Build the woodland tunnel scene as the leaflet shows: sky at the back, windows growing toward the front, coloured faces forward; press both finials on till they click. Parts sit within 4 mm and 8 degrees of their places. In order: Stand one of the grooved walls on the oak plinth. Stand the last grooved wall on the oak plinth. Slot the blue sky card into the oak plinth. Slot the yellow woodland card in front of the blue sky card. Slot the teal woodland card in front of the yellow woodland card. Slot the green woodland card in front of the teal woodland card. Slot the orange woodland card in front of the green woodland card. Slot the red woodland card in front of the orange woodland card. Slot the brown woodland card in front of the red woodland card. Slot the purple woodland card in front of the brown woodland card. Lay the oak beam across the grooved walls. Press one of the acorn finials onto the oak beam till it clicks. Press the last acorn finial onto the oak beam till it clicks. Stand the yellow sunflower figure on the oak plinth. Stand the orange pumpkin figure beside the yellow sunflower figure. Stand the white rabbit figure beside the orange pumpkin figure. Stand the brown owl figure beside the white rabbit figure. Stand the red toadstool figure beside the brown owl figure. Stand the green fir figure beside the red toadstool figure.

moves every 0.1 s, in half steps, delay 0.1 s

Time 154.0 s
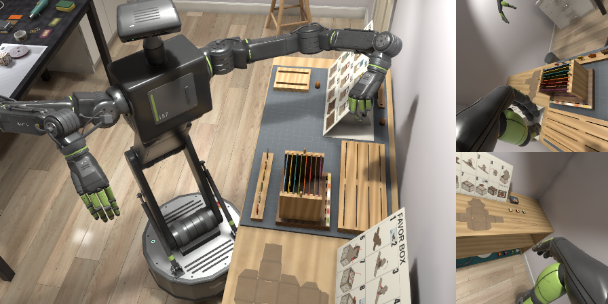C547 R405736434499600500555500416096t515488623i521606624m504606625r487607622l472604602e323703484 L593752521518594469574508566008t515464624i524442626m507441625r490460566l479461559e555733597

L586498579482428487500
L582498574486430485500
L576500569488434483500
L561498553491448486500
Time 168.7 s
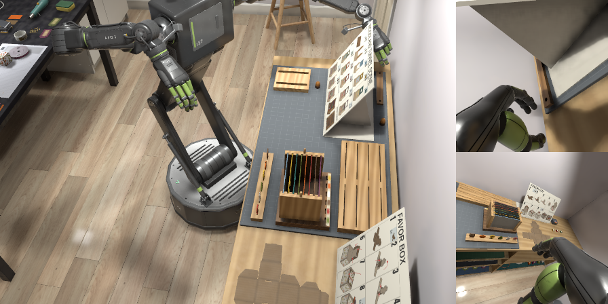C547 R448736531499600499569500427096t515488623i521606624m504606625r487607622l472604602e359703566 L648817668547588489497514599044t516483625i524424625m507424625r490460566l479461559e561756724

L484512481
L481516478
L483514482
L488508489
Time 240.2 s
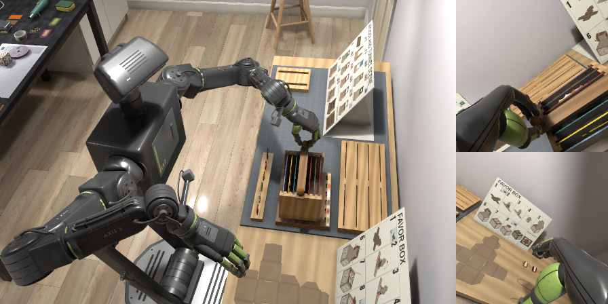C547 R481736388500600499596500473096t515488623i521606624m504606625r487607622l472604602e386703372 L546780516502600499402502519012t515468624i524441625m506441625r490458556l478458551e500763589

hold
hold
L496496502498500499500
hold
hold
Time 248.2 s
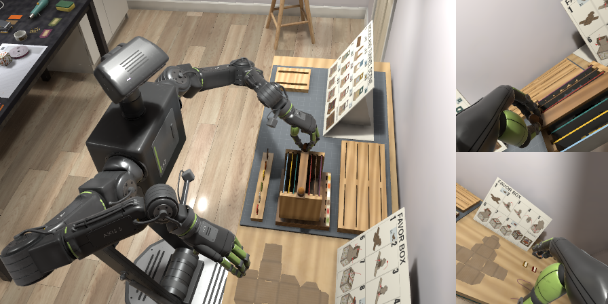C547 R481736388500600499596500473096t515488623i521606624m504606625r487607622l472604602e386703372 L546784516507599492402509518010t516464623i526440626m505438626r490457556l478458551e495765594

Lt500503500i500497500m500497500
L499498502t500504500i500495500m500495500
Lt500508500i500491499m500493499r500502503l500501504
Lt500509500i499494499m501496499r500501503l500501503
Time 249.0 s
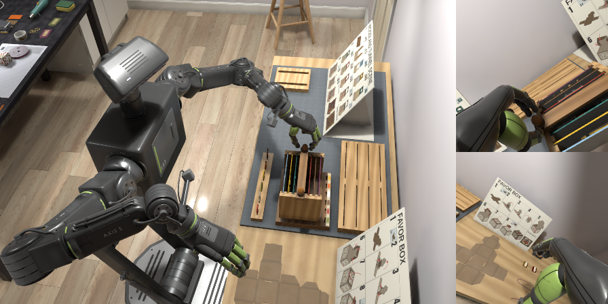C547 R481736388500600499596500473096t515488623i521606624m504606625r487607622l472604602e386703372 L546784516507599492402509518028t515475624i524431626m506431625r490459563l478460557e495765594

Lr500500502
hold
L499494502r500501501l501500501e502492504
L499476502r500501501
L499456502
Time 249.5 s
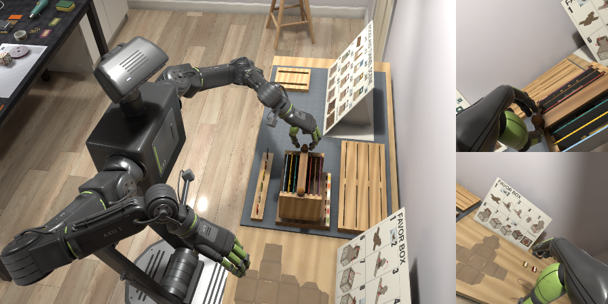C547 R481736388500600499596500473096t515488623i521606624m504606625r487607622l472604602e386703372 L546782517507599492402509518028t515475624i524431626m506431625r490459565l479460559e496764594

L499448502r500500501
L499452502l500501500
L499470502
hold
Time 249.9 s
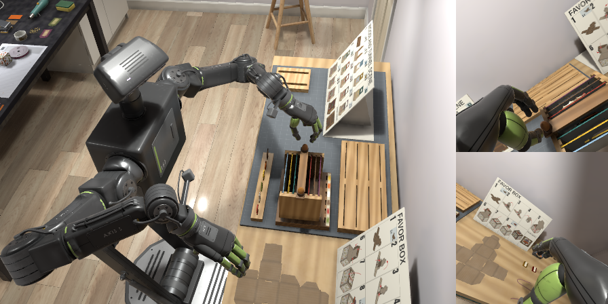C547 R481736388500600499596500473096t515488623i521606624m504606625r487607622l472604602e386703372 L546773517507599492402509518028t515475624i524431626m506431625r490460566l479461559e499761592

hold
hold
L499480502
L499462502
L499470502
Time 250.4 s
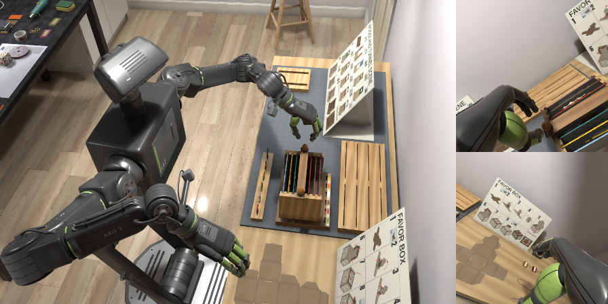C547 R481736388500600499596500473096t515488623i521606624m504606625r487607622l472604602e386703372 L546770517507599492402509518028t515475624i524431626m506431625r490460566l479461559e500759591

hold
hold
hold
B500498504
B500491517
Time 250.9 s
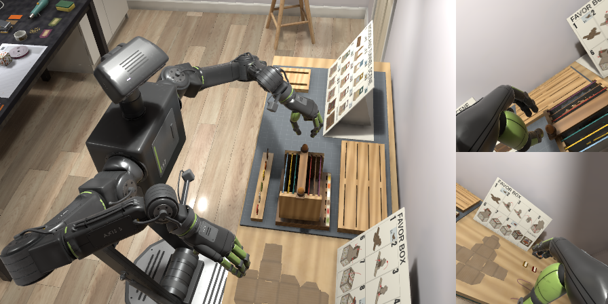C547 R481736388500600499596500474096t515488623i521606624m504606625r487607622l472604602e386703371 L546768517507599492402509518028t515475624i524431626m506431625r490460566l479461559e500759591

B499482534
L496496495 B499474549
B499469560
B500465566
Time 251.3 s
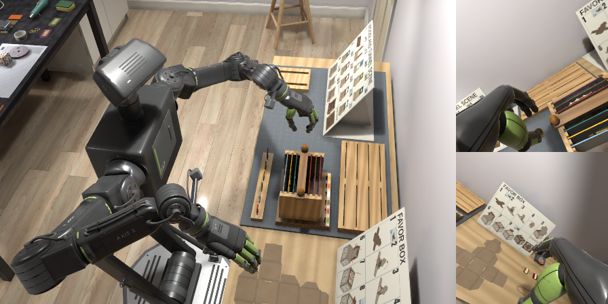C547 R492736389500600499599500487096t515488623i521606624m504606625r487607622l472604602e400703359 L539768525508599493400509505028t515475624i524431626m506431625r490460566l479461559e484759592

B500465566
B500469560
B499475550
B499483534
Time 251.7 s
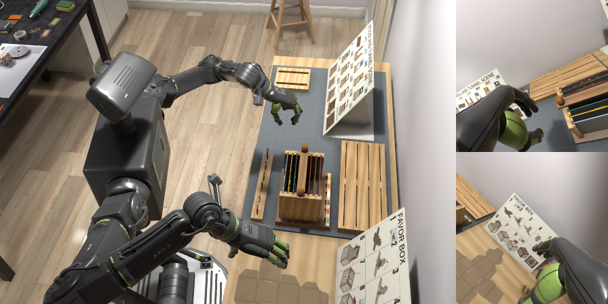C547 R505736389500600499600500503096t515488623i521606624m504606625r487607622l472604602e422703346 L529768532509599495401509488028t515475624i524431626m506431625r490460566l479461559e462759589

B500492516
hold
hold
hold
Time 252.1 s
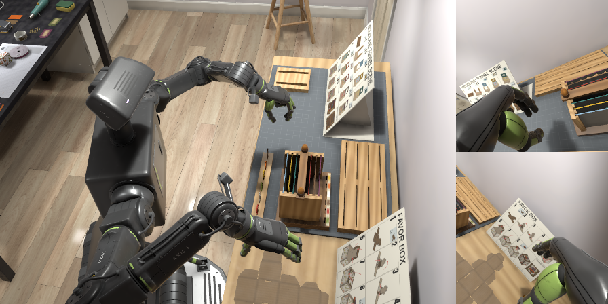C547 R509736392500600499600500508096t515488623i521606624m504606625r487607622l472604602e425703344 L527768535510599495402509484028t515475624i524431626m506431625r490460566l479461559e458759589

hold
hold
hold
hold
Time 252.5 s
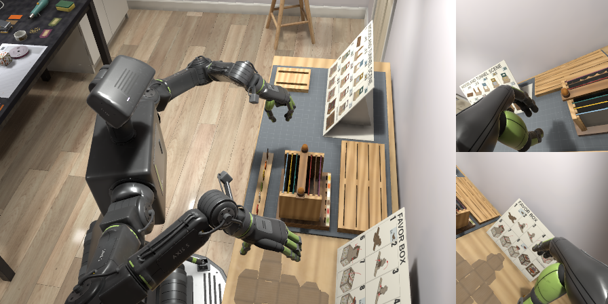C547 R509736391500600499600500507096t515488623i521606624m504606625r487607622l472604602e425703344 L527768534509599495402509484028t515475624i524431626m506431625r490460566l479461559e459759589

hold
L490484493502506501500
L478472476503512502500t500496500i500506500m500505500
L457476448504526505500
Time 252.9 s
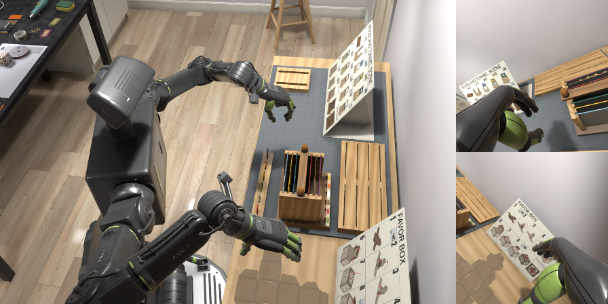C547 R509736392500600499600500507096t515488623i521606624m504606625r487607622l472604602e425703344 L525766533509600496401508487028t515475624i524431626m506431625r490460566l479461559e461758588

L438498426507538508500t499496500m500505500
L436536428508540509500i499503499m500501499
L447574441507532508500t501491497i499506498m500504498r500500498l500499499
L466602465503520502500t500498500i500502500m500501500r500500499l500499500
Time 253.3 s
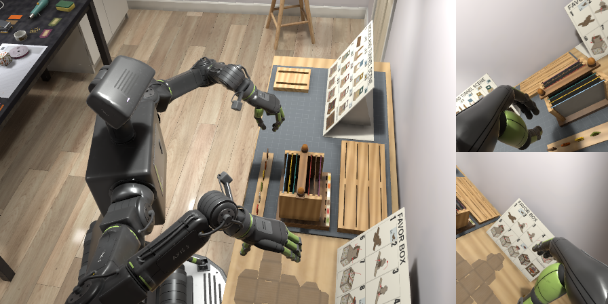C547 R509736391500600499600500507096t515488623i521606624m504606625r487607622l472604602e425703344 L513772518502600500401502515015t515468624i523439625m506437624r490460566l479461559e463761585

L481616486502510501500t501493498i500503499m500504499r500500498l500500499
L491612498t501489496i499505498m500506498r500500497l501500497
L496604502t499503501i500497501m500499501r500500501l501500501
L496582502
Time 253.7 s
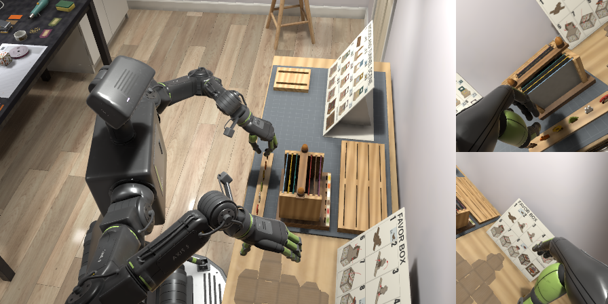C547 R509736391500600499600500507096t515488623i521606624m504606625r487607622l472604602e425703344 L511796516502600501402501519002t516460621i523443624m506442623r490460563l479461557e454772586

L496558502t499509503l500500502
L497528500
L499508502
hold
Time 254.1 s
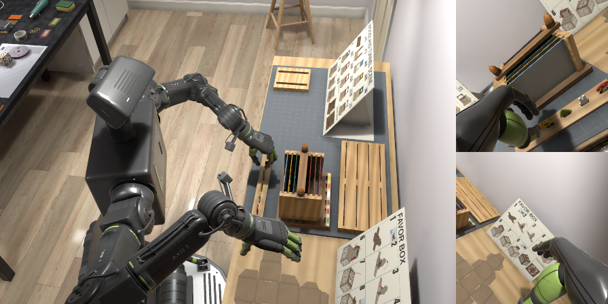C547 R509736391500600499600500507096t515488623i521606624m504606625r487607622l472604602e425703344 L511804516502600501402502519015t515469624i524438626m506438625r490460566l479461559e450774586

hold
L500512500
L504528498499498502500t500499500i500501500
L503534500t500495499i500503499m500502499r500500499l500500499
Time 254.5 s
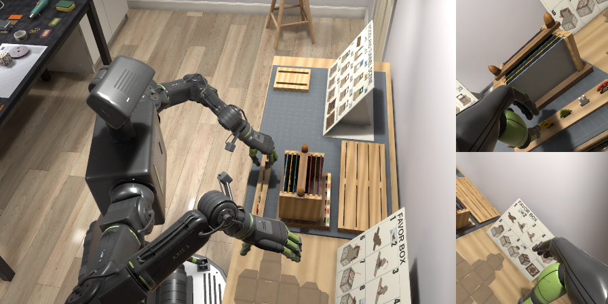C547 R509736391500600499600500507096t515488623i521606624m504606625r487607622l472604602e425703344 L511806516502600501402501519016t515469624i524438626m506438625r490460566l479461559e450776586

L500530500t500499500i500501500m500500501r500500501l500500501e496504499
L499528502t500497499i500502499m500502499r500500499l500500499
L499526502500500500500t500501500i500499500m500500501r500500501l500500501
L496518502t500501501
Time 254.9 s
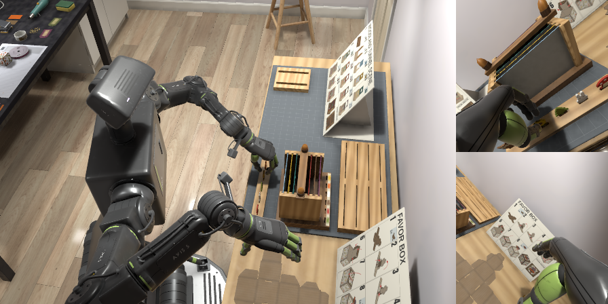C547 R509736391500600499600500507096t515488623i521606624m504606625r487607622l472604602e425703344 L512814515501600501402500518011t515465624i524440625m506439625r490460565l478461559e448777586

L497504500
hold
Lt500494500i500504500m500506499
hold
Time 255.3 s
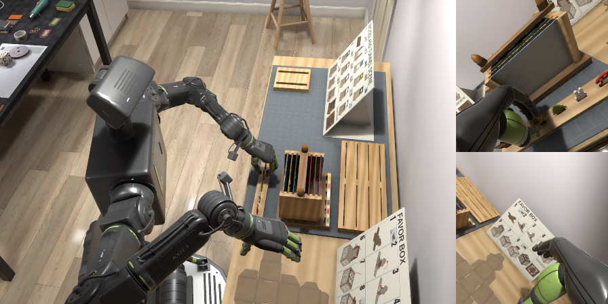C547 R509736391500600499600500507096t515488623i521606624m504606625r487607622l472604602e425703344 L512815515501600501402500518011t515466625i524440625m506440626r490460566l478461560e448777586

Lt500494499i500505500m500506499
Lt500495500i500505500m500505500
Lt500495500i500505500m500505500
Lt500501500i500505500m500499500
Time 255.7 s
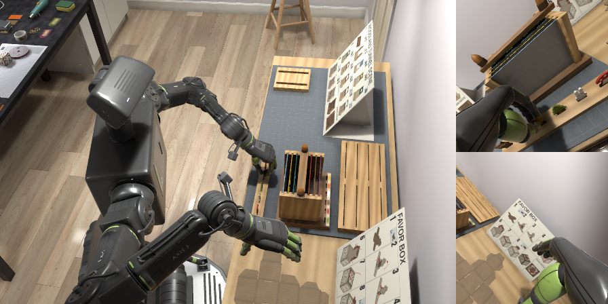C547 R509736391500600499600500507096t515488623i521606624m504606625r487607622l472604602e425703344 L512815515501600501402501518001t515461625i524445626m507446626r490460566l478461560e448777586

Lt500495498i499501499m500502499r500500499l501500499
Lt501493498r500500497l501500497
Lt501492498i499501499m500504499
Lr500500497l500500497
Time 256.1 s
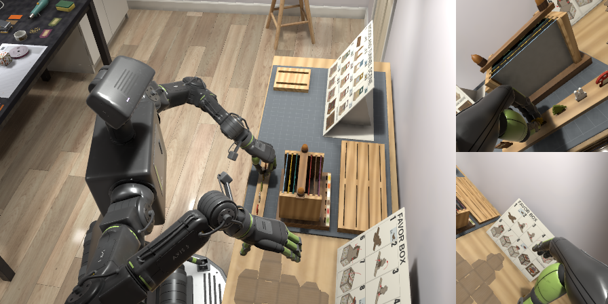C547 R509736391500600499600500507096t515488623i521606624m504606625r487607622l472604602e425703344 L512815515501600501402500518000t515460625i523445625m507446626r490460564l479461558e448777586

Li500503499m499504498r500500497
hold
hold
L499488502
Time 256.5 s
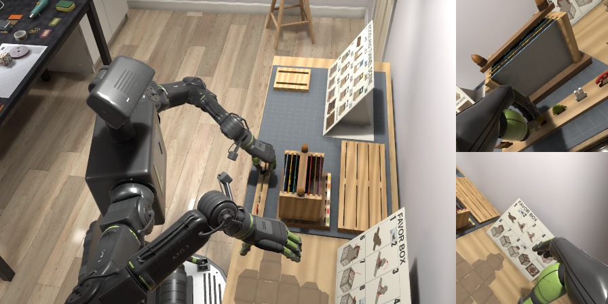C547 R509736391500600499600500507096t515488623i521606624m504606625r487607622l472604602e425703344 L512815515501600501402500518000t515460625i524445625m506446626r490460561l479461556e448777586

L499476502r500499499l500499499
L499464502
L499452502
L499426502
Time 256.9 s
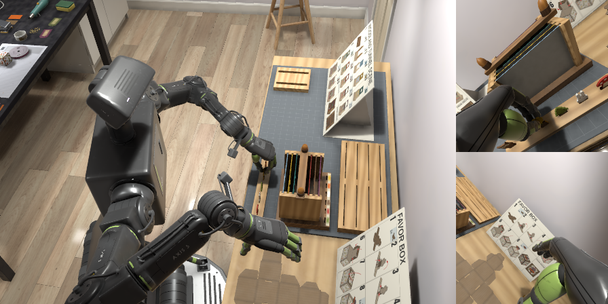C547 R509736391500600499600500507096t515488623i521606624m504606625r487607622l472604602e425703344 L512810515501600500402501518000t515460625i524445625m506446626r490459561l478460555e450775586

L500398500
L504380498
L511376498502500501500
L535384496506500505500
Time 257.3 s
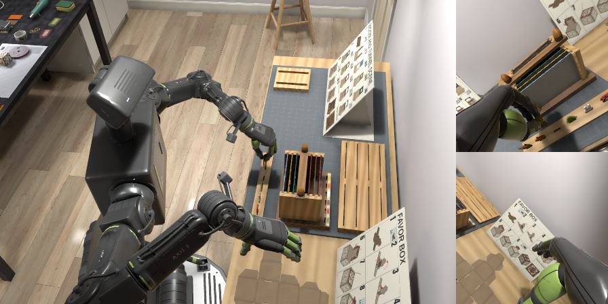C547 R509736391500600499600500507096t515488623i521606624m504606625r487607622l472604602e425703344 L512788515501600501402501518000t515460625i524445625m506446626r490459560l478460555e460767584

L565396493508502509500
L591422488512502511500
L610448487516502512500e578442431
L622474486518502513500e570444425
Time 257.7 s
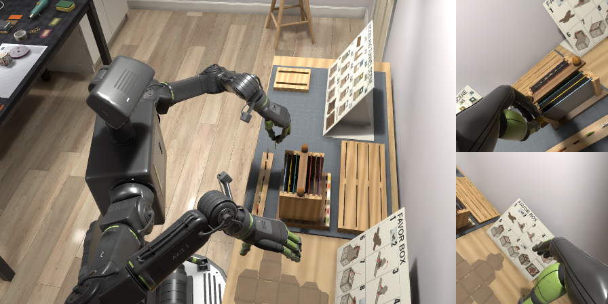C547 R509736391500600499600500507096t515488623i521606624m504606625r487607622l472604602e425703344 L528768514494599508402492519000t515460625i524445625m506446626r490459560l478460555e478755572

L627490487517502510500
L618504488516500509500
L610510489517500508500
L602532491515502506500
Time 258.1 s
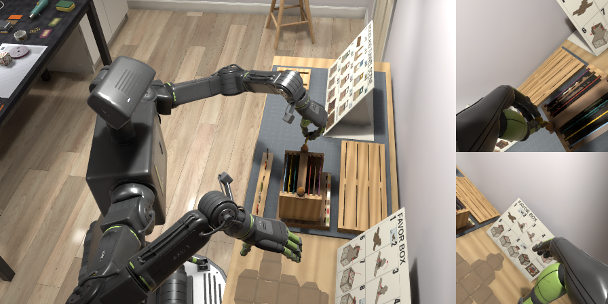C547 R509736391500600499600500507096t515488623i521606624m504606625r487607622l472604602e425703344 L556767511482596521404478518000t515460625i524445625m506446626r490459560l478460555e490745553

L593562492514502505500
L568596496512500504500
L536618499
L512624504
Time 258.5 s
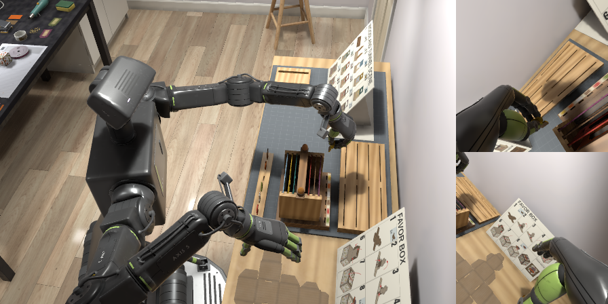C547 R509736391500600499600500507096t515488623i521606624m504606625r487607622l472604602e425703344 L570781509477593528406472517000t515460625i524445625m506446626r490459560l478460555e494747538

L501622506
L496602505e494546495
L496578502e494530495
L496542502
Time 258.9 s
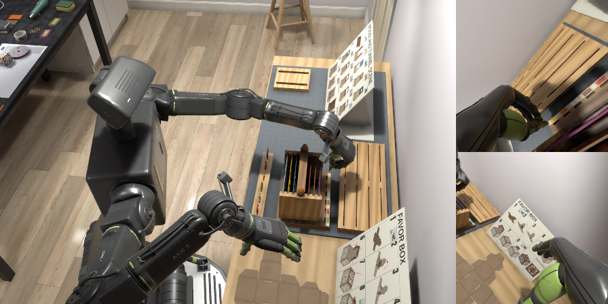C547 R509736392500600499600500507096t515488623i521606624m504606625r487607622l472604602e425703344 L571805509478593529405473517000t515460625i524445625m506446626r490459560l478460555e492756537

L496518502500502500500
hold
L498498503500500500500
hold
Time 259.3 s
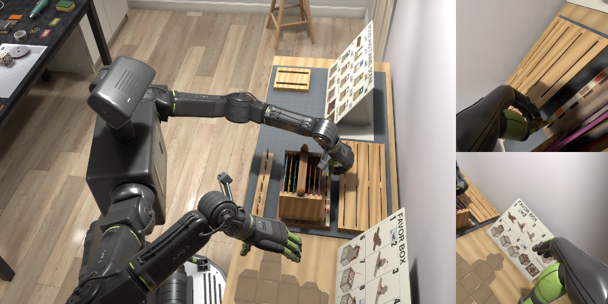C547 R509736391500600499600500507096t515488623i521606624m504606625r487607622l472604602e425703344 L571809509478593529405473517000t515460625i524445625m506446626r490459560l478460555e492758537

hold
L496498499
L491502496498504496500
L485506496499508494500
L487504500498506496500
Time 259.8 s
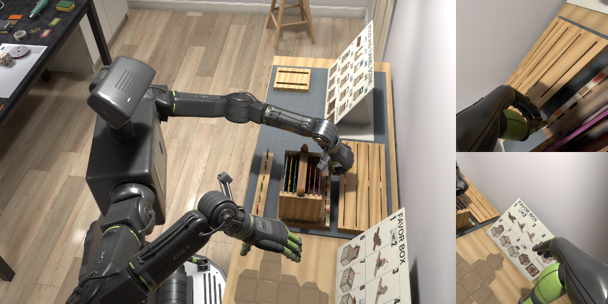C547 R509736391500600499600500507096t515488623i521606624m504606625r487607622l472604602e425703344 L571809508480594529405474519000t515460625i524445625m506446626r490459560l478460555e491759540

hold
L497498500
hold
hold
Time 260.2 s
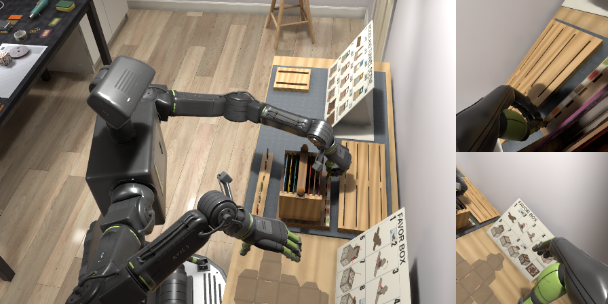C547 R509736391500600499600500507096t515488623i521606624m504606625r487607622l472604602e425703344 L570810508482594529405476521000t515460625i524445625m506446626r490459560l478460555e491760541

hold
Lt499494498
L498496503500502500500
hold
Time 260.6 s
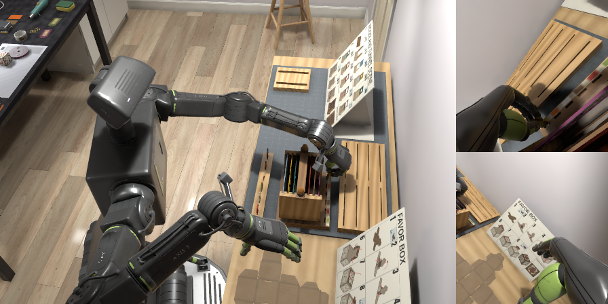C547 R509736391500600499600500507096t515488623i521606624m504606625r487607622l472604602e425703344 L570810508482594529406475522000t514460625i524445625m506446626r490459560l478460555e491760541

hold
L496502502
L496506502
L496506502
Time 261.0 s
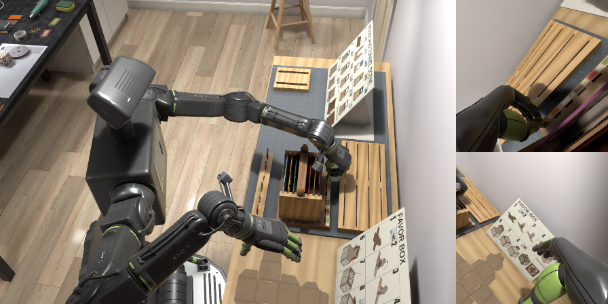C547 R509736391500600499600500507096t515488623i521606624m504606625r487607622l472604602e425703344 L570811508482594529406475522000t514460625i524445625m506446626r490459560l478460555e490760541

L497506500
hold
hold
L498498503
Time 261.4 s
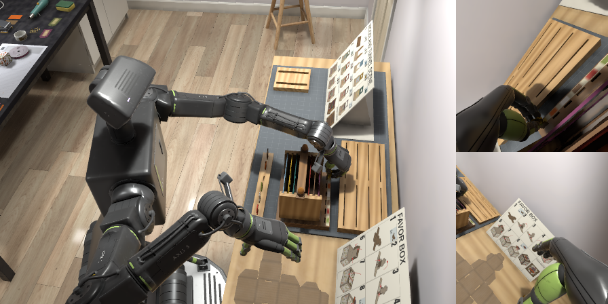C547 R509736391500600499600500507096t515488623i521606624m504606625r487607622l472604602e425703344 L569811508482594529406475522000t514460625i524445625m506446625r490459560l478460555e490761541

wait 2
Lt501494498
hold
L497498500
L497498498
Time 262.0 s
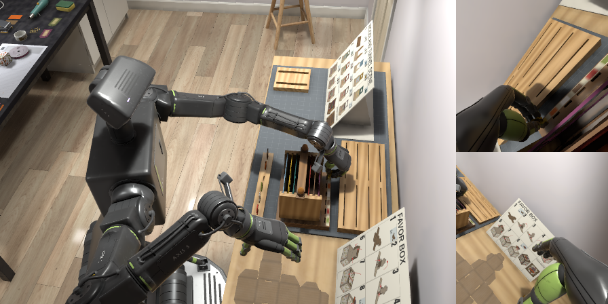C547 R509736391500600499600500507096t515488623i521606624m504606625r487607622l472604602e425703344 L570811508482594529406475522000t515460625i524445625m506446625r490459560l478460555e490761541

L497498498497500500500
L498498499
hold
L497498500499500502500
